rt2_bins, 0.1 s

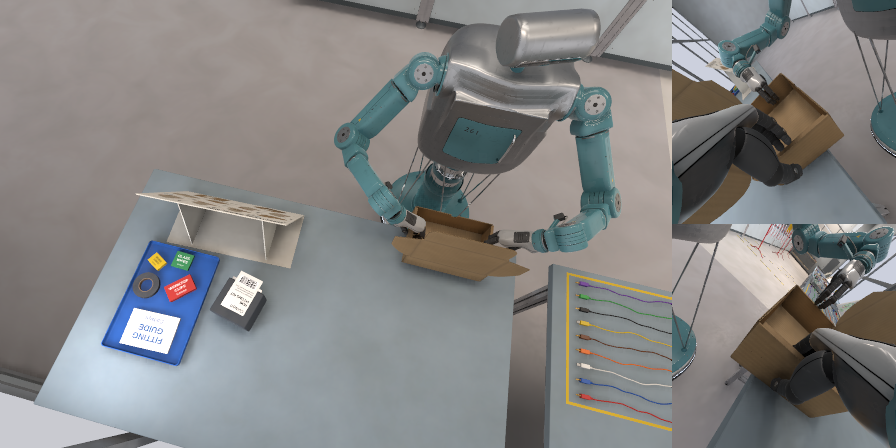R 452 -153 889, 2 6 -100, 5 100 7, 4, tips 16 37 123, 21 55 123, 4 56 123. L 462 114 955, 2 -2 -100, 1 100 -2, 34, tips 15 -22 124, 21 -71 125, 4 -71 125. Base. Camera 978 -316 2056, -39 -7 -92, -24 97 3

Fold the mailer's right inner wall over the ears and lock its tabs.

0 128 128 126 125 130 129 255 128 128 128 128 128 128 128 128 128 128 128 128 128 128 128 147 128 128 128 128 128 128 128 128 128 128 128 128
